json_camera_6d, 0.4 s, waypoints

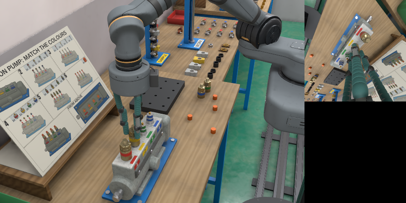R -50 77 909, 3 83 56, -53 48 -70, 27. Base. Camera 1512, -3 -83 -56
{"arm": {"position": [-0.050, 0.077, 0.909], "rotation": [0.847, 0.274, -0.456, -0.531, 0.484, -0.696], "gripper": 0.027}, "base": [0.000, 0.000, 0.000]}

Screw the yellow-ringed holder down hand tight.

{"arm": {"position": [-0.050, 0.077, 0.909], "rotation": [0.846, 0.275, -0.456, -0.532, 0.484, -0.695], "gripper": 0.018}, "base": [0.000, 0.000, 0.000]}
